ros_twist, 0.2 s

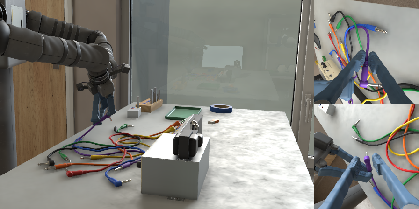R 455 -195 118, 16 62 -76, 52 -71 -47, 25. L 411 -180 68, -13 -72 -69, 29 63 -72, 6. Camera 477 -1558 388, 11 98 -18, 99 -11 2

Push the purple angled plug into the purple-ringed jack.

right_twist: {linear: {x: -0.001, y: 0.003, z: -0.004}, angular: {x: 0.00, y: 0.00, z: 0.00}}
right_gripper: {position: 0.025}
left_twist: {linear: {x: 0.000, y: 0.000, z: 0.000}, angular: {x: 0.00, y: -0.02, z: 0.01}}
left_gripper: {position: 0.000}
